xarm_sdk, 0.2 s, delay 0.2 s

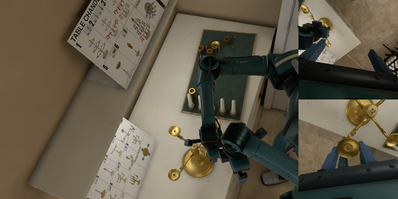R 436 -30 295, 0 0 -100, 0 -100 0, 53. L 398 122 582, 0 0 -100, 0 100 0, 110. Base. Camera 525 443 1626, 7 -52 -85, -95 22 -21
right.set_servo_cartesian([436.3, -29.6, 295.4, -179.9, 0.0, 0.0])
right.set_gripper_position(410)
left.set_servo_cartesian([398.3, 121.8, 581.7, -180.0, 0.0, -179.9])
left.set_gripper_position(850)
base.move(0.0, 0.0, 0.0)

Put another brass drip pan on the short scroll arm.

right.set_servo_cartesian([435.2, -27.3, 290.8, -179.9, 0.0, 0.1])
right.set_gripper_position(333)
left.set_servo_cartesian([398.4, 122.1, 581.6, -180.0, 0.0, -179.9])
base.move(-0.1, 0.1, 0.0)
